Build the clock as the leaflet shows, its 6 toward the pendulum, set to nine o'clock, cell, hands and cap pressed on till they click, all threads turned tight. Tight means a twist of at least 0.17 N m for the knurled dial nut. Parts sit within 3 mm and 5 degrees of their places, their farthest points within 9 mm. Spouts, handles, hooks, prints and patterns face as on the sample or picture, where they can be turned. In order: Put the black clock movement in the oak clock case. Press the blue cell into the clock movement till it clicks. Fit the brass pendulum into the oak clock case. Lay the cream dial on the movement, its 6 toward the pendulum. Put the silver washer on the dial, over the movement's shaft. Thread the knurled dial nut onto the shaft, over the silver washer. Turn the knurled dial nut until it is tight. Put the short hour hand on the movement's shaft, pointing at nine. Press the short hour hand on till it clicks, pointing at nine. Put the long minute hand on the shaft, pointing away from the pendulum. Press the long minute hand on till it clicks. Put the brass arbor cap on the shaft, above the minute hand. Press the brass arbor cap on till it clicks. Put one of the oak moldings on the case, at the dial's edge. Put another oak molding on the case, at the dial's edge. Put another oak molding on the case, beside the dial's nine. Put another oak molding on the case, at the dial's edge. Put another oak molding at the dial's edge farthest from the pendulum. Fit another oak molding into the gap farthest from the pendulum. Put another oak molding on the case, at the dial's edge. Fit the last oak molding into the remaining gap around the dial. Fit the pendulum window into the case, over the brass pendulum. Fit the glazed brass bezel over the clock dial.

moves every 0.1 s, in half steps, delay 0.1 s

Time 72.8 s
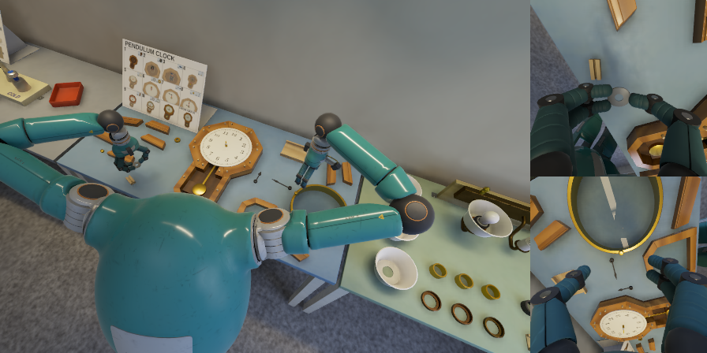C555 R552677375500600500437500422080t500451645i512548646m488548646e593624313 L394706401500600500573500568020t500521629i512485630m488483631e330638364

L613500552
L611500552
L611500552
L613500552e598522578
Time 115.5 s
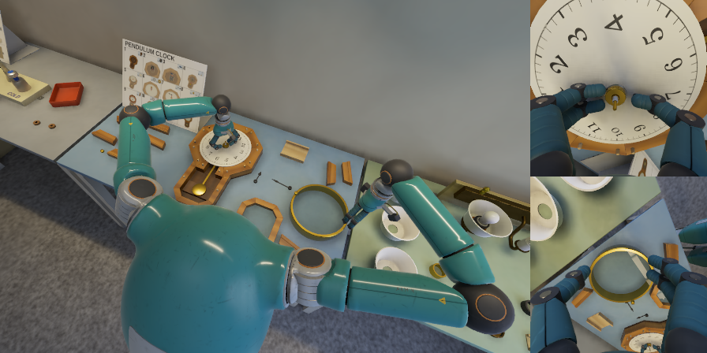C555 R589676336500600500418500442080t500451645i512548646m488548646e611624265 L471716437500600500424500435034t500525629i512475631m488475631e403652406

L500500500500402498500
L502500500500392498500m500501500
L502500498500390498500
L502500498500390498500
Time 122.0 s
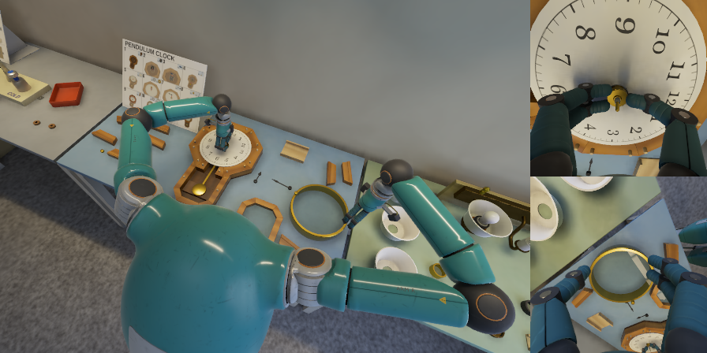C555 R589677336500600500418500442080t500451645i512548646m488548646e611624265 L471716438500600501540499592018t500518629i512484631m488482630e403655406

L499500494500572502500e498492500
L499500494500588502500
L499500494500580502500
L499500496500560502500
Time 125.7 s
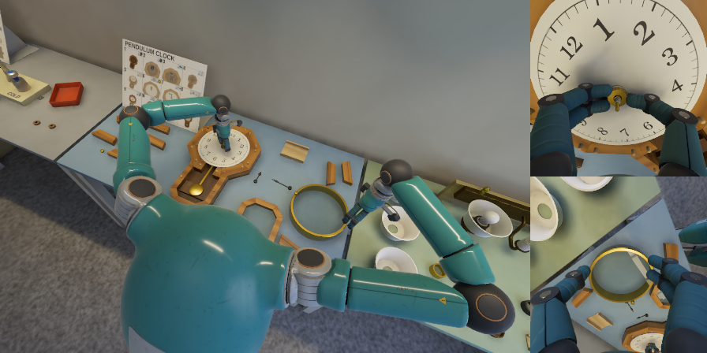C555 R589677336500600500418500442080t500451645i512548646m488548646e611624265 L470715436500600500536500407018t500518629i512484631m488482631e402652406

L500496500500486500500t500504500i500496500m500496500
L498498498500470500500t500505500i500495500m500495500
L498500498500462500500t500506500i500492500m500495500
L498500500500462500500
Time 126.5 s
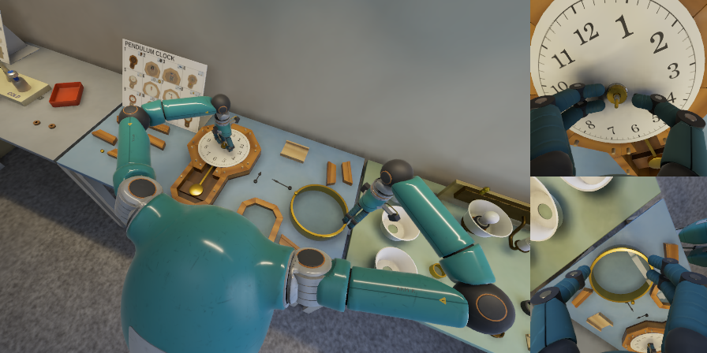C555 R589677336500600500418500442080t500451645i512548646m488548646e611624265 L470715436500600500561500421034t500526629i512475631m488475631e402652406

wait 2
L502506500t500494501i500506500m500505500
L504510501
L504508501i500506499m500505500
Lt500497500i500506499m500505500
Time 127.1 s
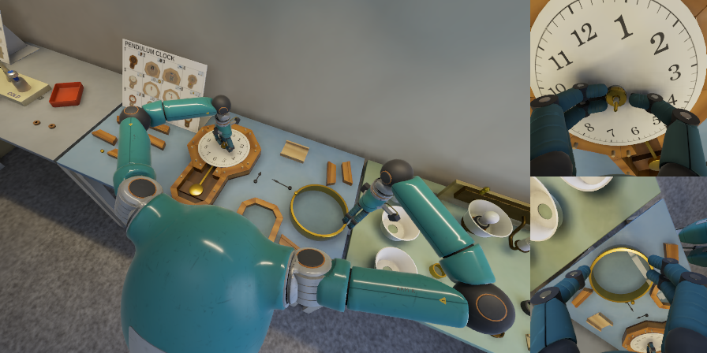C555 R589677336500600500418500442080t500451645i512548646m488548646e611624265 L470716436500600500561500421025t500521630i512479631m488479631e402653406

Li500506500m500500499
Lt500498500i500505500m500499500
Lt500497500i500500499m500499500
Lt500496499i500500499
Lt500498498i500504498m500504499
L500500500500502500500t500492494i500511495m500510495
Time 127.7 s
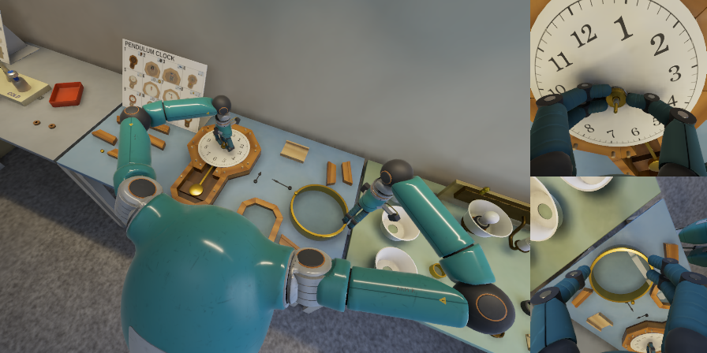C555 R589677336500600500418500442080t500451645i512548646m488548646e611624265 L471716436500600500561500421020t500517630i512483631m488479631e403653406

L500500500500518500500t500489493i500514494m500513494
L500500500500534500500t500489493m500511495
L500500498500540500500t500487492i500513493m500512494
L498502498500538500500t500485490i500514492m500514493
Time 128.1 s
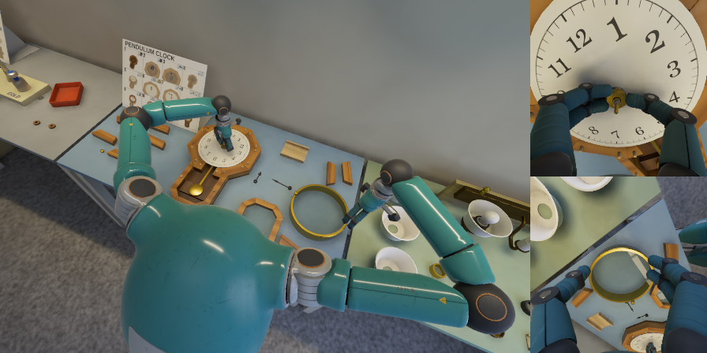C555 R589677336500600500418500442080t500451645i512548646m488548646e611624265 L471716436500600500547500412018t500517629i512485631m488480630e403653406

L498502498500526500500t500484489i500515492m500516492
hold
Lt500482488i500515492m500517491
hold
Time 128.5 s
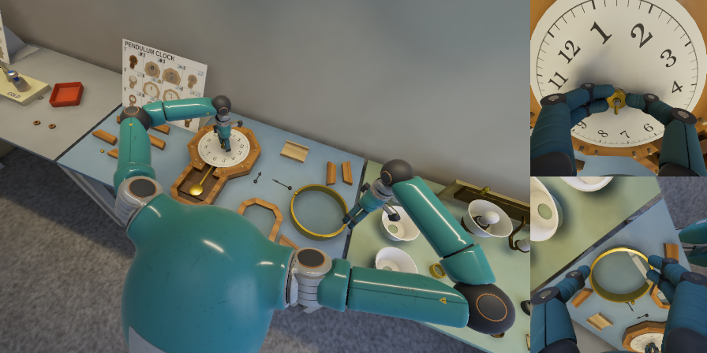C555 R589677336500600500418500442080t500451645i512548646m488548646e611624265 L471716436500600500534500406016t500517629i512487630m488480630e402653406

L498502500500504500500
L498502500500526502500
L496502499500546502500
L494502499500556502500
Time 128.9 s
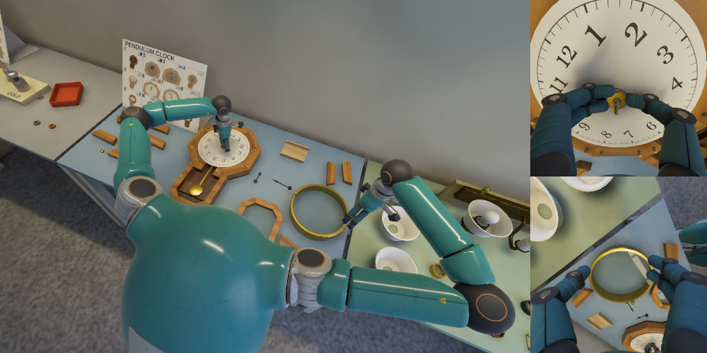C555 R589677336500600500418500442080t500451645i512548646m488548646e611624265 L471716436500600500517500401012t500516629i512494627m488479630e403653406

L494502501500554500500i500503499m500519490
L493502503500536500500i500502500m500519491
hold
hold
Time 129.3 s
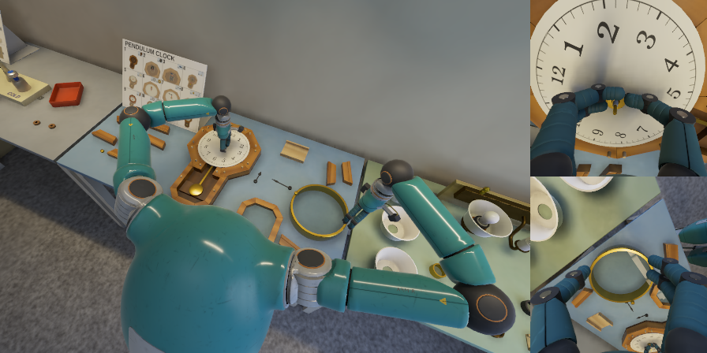C555 R589676336500600500418500442080t500451645i512548646m488548646e611624265 L471716436500600500492500400009t500515629i512499624m488478631e402653406

hold
L495504503500526500500
L495504503500552502500
L495504505500560502500
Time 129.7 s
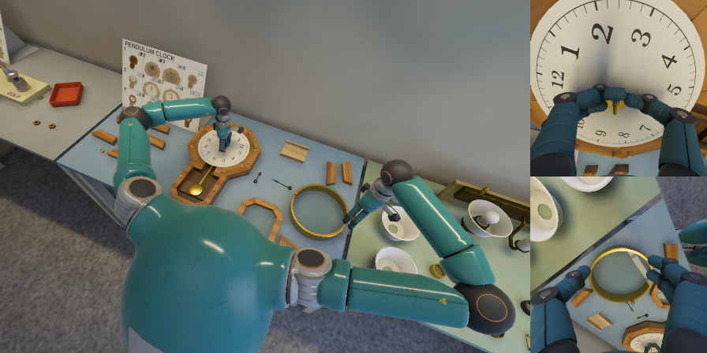C555 R589676336500600500418500442080t500451645i512548646m488548646e611624265 L471716435500600500475500403009t500515629i512501624m488478631e402653406

L495502505500556500500
L497502504500538500500
Lt500481488i500503499m500524488
hold
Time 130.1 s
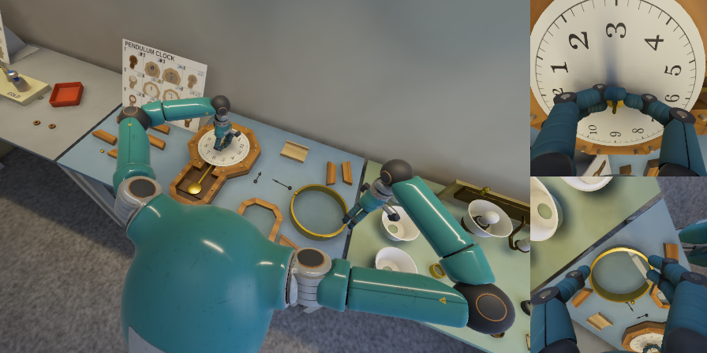C555 R589676336500600500419500442080t500451645i512548646m488548646e611624265 L470716436500600500451500413008t500515629i512501624m488478631e402653406

hold
Lt500486492m500519492
L502502502t500495497i500500499m500507498
Lt500501500i500499500m500499500
Lt500503499i500497500m500498499
Lt500504500i500496501m500496500
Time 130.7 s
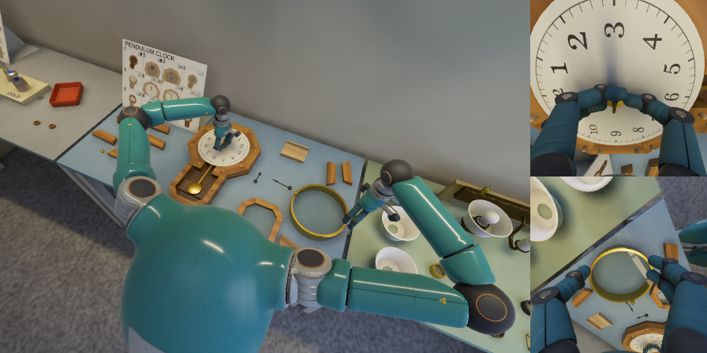C555 R589677336500600500418500442080t500451645i512548646m488548646e611624265 L470716436500600500450500413008t500515629i512502623m488478632e402653406

Lt500505500i500495501m500495500
Lt500512500i500481504m500490501
L500500500500498500500t500510500i500480505m500494499
L500500500500488500500t500506500i500482505m500499499
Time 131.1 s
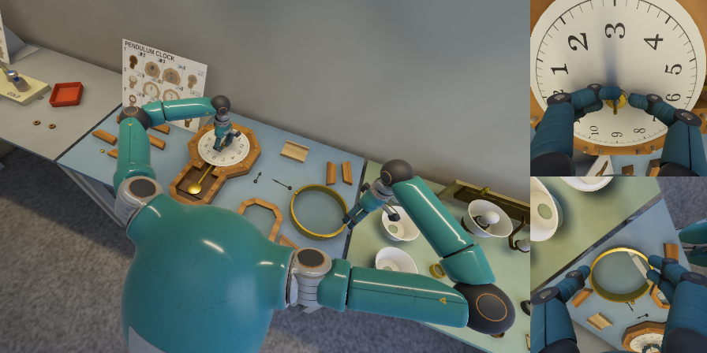C555 R589676336500600500418500442080t500451645i512548646m488548646e611624265 L470716436500600500450500413030t500525629i512488626m488469632e402653406

L502500500500474500500i500485505m500504499
L502500502500452500500i500491503m500506500e502494500
L500498502500434500500i500496501
L500498502500428498500m500503500
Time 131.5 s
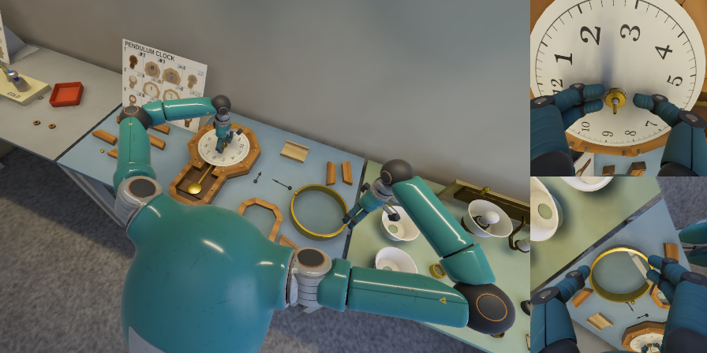C555 R589676336500600500418500442080t500451645i512548646m488548646e611624265 L470716436500600500475500403036t500527629i512474631m488473631e402653406

L500500500500430498500i500501500
L500498500500444500500
L500500500500462500500
L500500500500482500500
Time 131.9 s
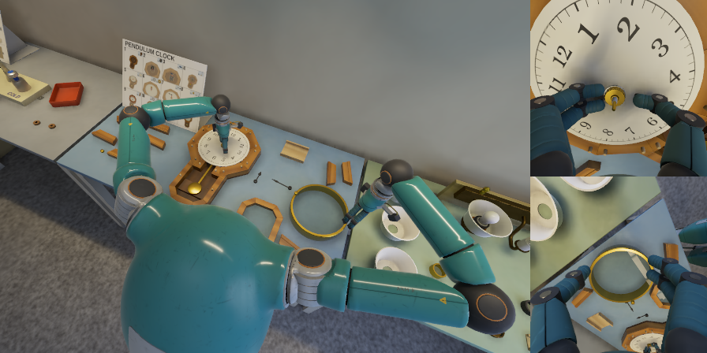C555 R589677336500600500418500442080t500451645i512548646m488548646e611624265 L470715437500600500523500403035t500527629i512475631m488475631e402653406

hold
hold
hold
L499502504t500495501i500505500m500506500
L499506506
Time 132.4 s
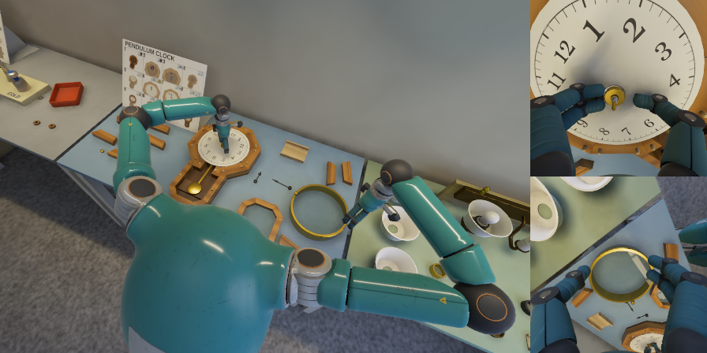C555 R589676336500600500418500442080t500451645i512548646m488548646e611624265 L470715437500600500525500403033t500526629i512476631m488476631e402653406

Lt500496500i500505500
Lt500497500i500505500m500506500
L500500500t500497500i500505500m500501500
Lt500497500i500505500
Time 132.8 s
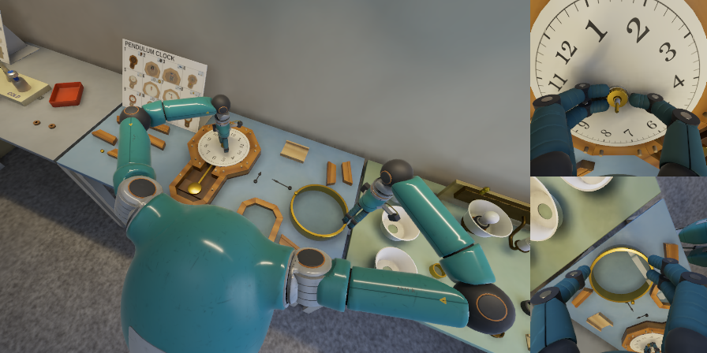C555 R589676336500600500418500442080t500451645i512548646m488548646e611624265 L470716437500600500525500403022t500521630i512482631m488481631e402653406

Lt500496500i500505500
Lt500501499i500500499m500502499
Lt500494496i500506497m500508497
L498500500500502500500t500489493i500510494m500512494
L500500500500514500500t500488493i500511494m500512494
L500500500500528500500t500487493i500512494m500512494
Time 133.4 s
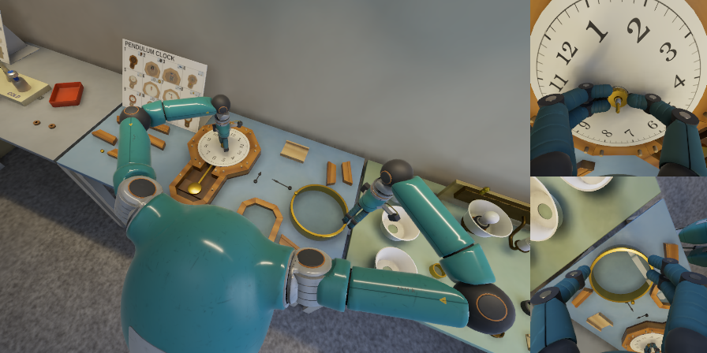C555 R589677336500600500418500442080t500451645i512548646m488548646e611624265 L470716437500600500523500403018t500519629i512485630m488482631e402653406

L498500498500534500500t500485492i500513494m500514493
L498500500500532500500t500483490i500514493m500516492
L498500500500522500500t500482489i500516491m500517491
hold
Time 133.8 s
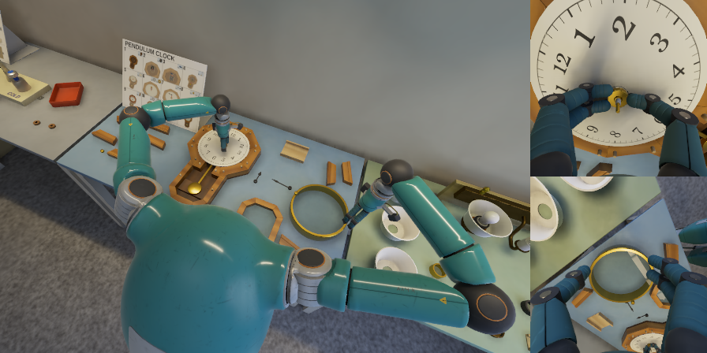C555 R589676336500600500418500442080t500451645i512548646m488548646e611624265 L470716437500600500503500400018t500519629i512485631m488483631e402653406

hold
L500502500500522500500
L500502500500544502500
L500502498500552502500
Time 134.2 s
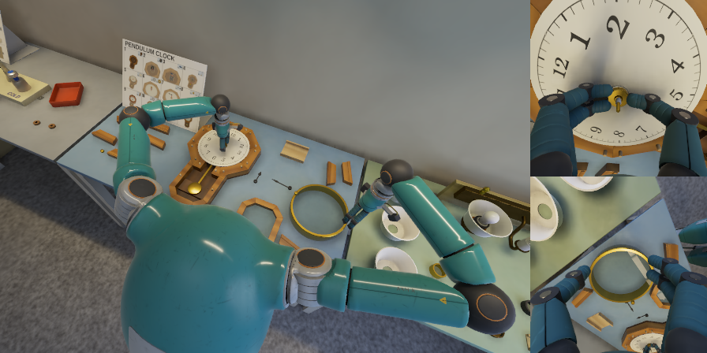C555 R589677336500600500418500442080t500451645i512548646m488548646e611624265 L470716437500600500494500400018t500519629i512484631m488483631e402653406

L502502498500550500500
L502502498500534500500
L504502499i500520489m500514491
hold
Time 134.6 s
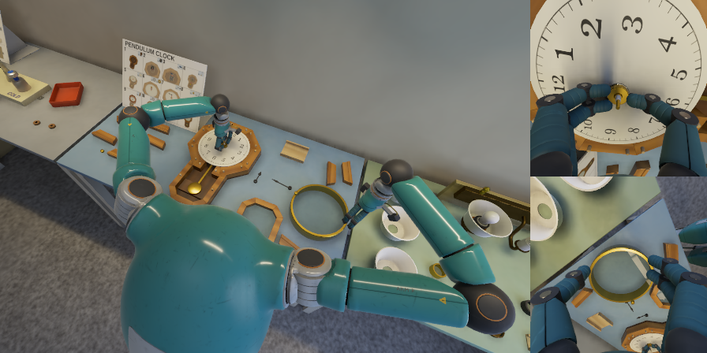C555 R589676336500600500418500442080t500451645i512548646m488548646e611624265 L469716437500600500464500407018t500519629i512482631m488485631e402653406

hold
Lt500491495i500511495m500507496
Lt500501500i500501500m500501500
L504500499t500502500i500499500m500498500
Lt500503500i500497500m500497500
Lt500504500i500495500m500495500
L502498500t500507501i500493500m500490500
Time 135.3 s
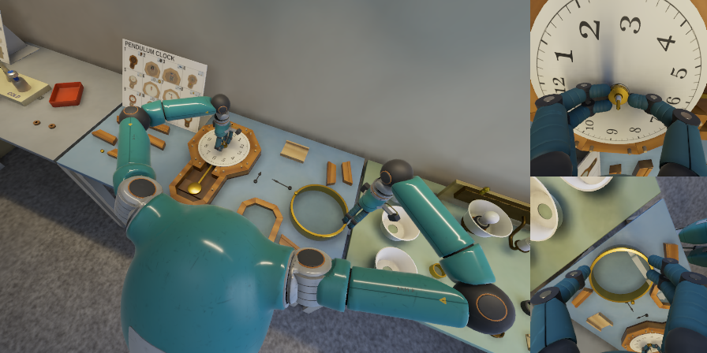C555 R589677336500600500418500442080t500451645i512548646m488548646e611624265 L469716437500600500462500407021t500521629i512481632m488484632e402653406

L500484500t500505500m500490499
L500468500i500497499m500494499
L503456496500494498500m500499499
L508452491500484498500t500493500i500506499m500505500
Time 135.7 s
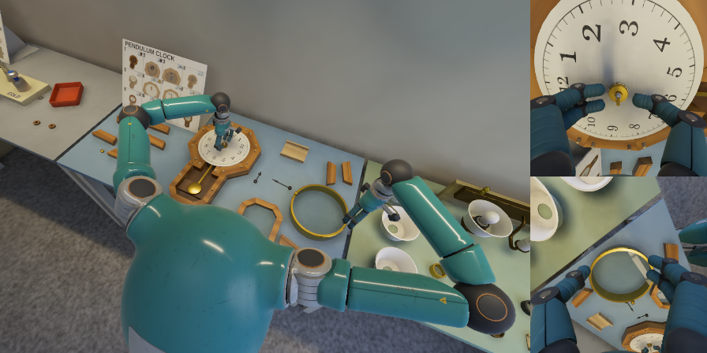C555 R589676336500600500418500442080t500451645i512548646m488548646e611624265 L470711437500600500462500407035t500526629i512475631m488474631e402650406

L523468474500458500500i500505500e511480504
L540488456500434500500t500495500i500505500m500505500
L548500447500420500500t500500499i500501499m500501499
L550500446500414498500t500495497i500506497m500506497
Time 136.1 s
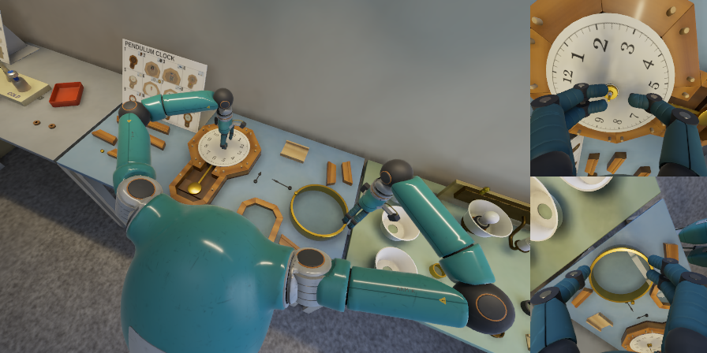C555 R589677336500600500418500442080t500451645i512548646m488548646e611624265 L475706432500600500491500400024t500520629i512480631m488479631e404648407

L550502446500412498500t500502500i500501500m500501500
L550502446500412498500t500495498i500506498m500506498
L550500444498410500500t500501502i500499502m500500502
L550500444498410498500t500496499i500503499m500503499e543500507
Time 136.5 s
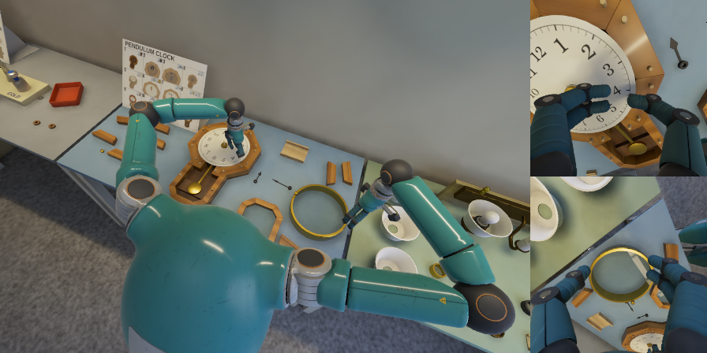C555 R589676336500600500418500442080t500451645i512548646m488548646e611624265 L487706418500600501560501420018t500518628i512484629m488483629e414650409

L550500444500412498500t500502502i500497502m500498502
L548500445500412498500i500498501m500498501
L550500446500410498500m500498501
L548506447498414500500
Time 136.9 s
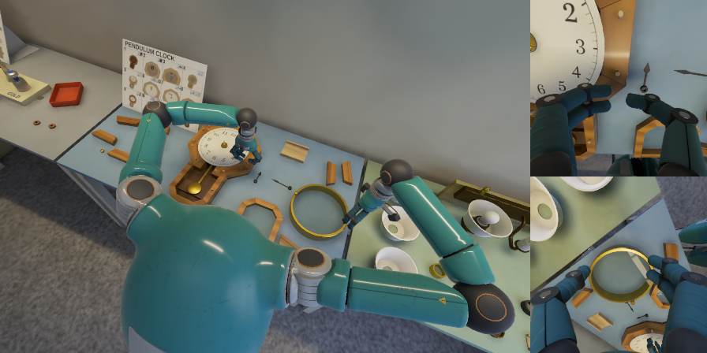C555 R589676336500600500418500442080t500451645i512548646m488548646e611624265 L498706406500600501596500473020t500519629i512482631m488482631e425650410

L540526454498428500500i500499500
L530546467500444498500
L518550481500468498500
L505540493500488500500
